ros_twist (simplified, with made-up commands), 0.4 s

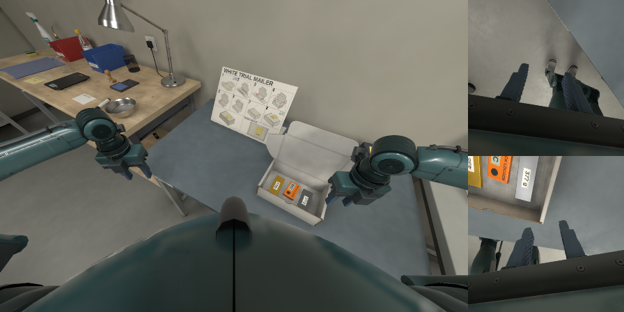R 300 -307 162, -1 -1 -100, -7 -100 1, 40. L 391 315 165, 0 1 -100, 10 -99 -1, 52. Base. Head 0 50. Camera 106 0 601, 64 0 -77, 0 -100 0

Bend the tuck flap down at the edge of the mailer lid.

right_twist: {linear: {x: 0.000, y: 0.000, z: 0.000}, angular: {x: 0.00, y: 0.00, z: 0.00}}
right_gripper: {position: 0.040}
left_twist: {linear: {x: 0.000, y: 0.000, z: 0.000}, angular: {x: 0.00, y: 0.00, z: 0.00}}
left_gripper: {position: 0.052}
cmd_vel: {linear: {x: -0.022, y: 0.011}, angular: {z: -0.130}}
head: {pan: 0.00, tilt: 0.00}
